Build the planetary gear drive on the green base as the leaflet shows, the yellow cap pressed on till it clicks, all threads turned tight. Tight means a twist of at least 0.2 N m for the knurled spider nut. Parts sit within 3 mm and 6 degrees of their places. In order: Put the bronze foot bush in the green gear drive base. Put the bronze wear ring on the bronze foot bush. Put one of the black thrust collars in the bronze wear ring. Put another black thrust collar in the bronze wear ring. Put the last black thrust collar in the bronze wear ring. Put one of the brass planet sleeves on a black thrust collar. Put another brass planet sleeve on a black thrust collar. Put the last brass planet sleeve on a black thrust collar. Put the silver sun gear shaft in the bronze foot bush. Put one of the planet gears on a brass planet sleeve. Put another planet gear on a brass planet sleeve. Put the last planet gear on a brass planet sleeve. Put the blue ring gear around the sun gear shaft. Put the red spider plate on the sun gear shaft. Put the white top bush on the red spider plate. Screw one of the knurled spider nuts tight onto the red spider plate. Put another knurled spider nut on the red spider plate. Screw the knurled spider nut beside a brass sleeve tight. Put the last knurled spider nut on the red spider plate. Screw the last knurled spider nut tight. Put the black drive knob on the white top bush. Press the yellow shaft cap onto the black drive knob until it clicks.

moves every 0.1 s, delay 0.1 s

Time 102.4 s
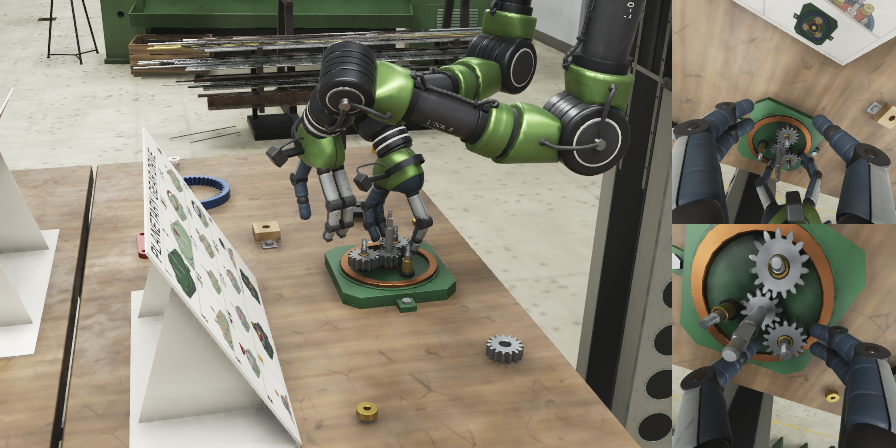C524 R530640559500600500430500572056t500463645i512536646m488536646e581588632 L504623531500600500440500580064t500541645i512459647m488460646e601589533

R542473534 L570507510500480500500
R550483541 L570507511500480500500
R555490546 L569507510500481500500
R557492547 L565506509500481500500
R556492546 L554505507500485500500
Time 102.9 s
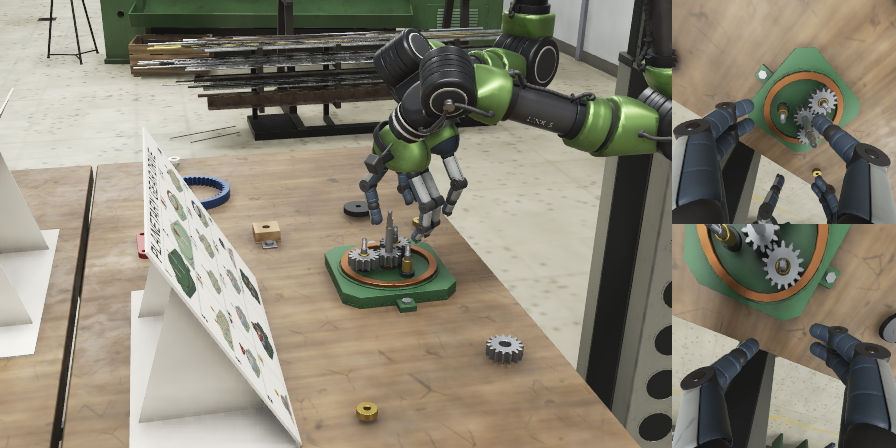C524 R548630575500600499430500572056t500463645i512536646m488536646e599589650 L534626536500600500419500559064t500541645i512459647m488460646e636583537

R554493543 L540504505500488500500
R545494536 L524502503
R533496527
R518498516
R508499507
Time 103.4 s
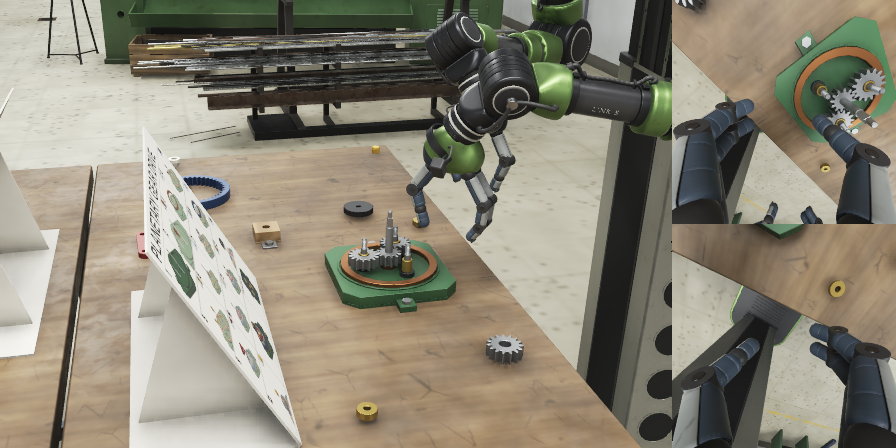C524 R568628591500600499430500572056t500463645i512536646m488536646e615583667 L548627538499600500412499547064t500541645i512459647m488459646e649577536

hold
hold
hold
hold
hold
hold
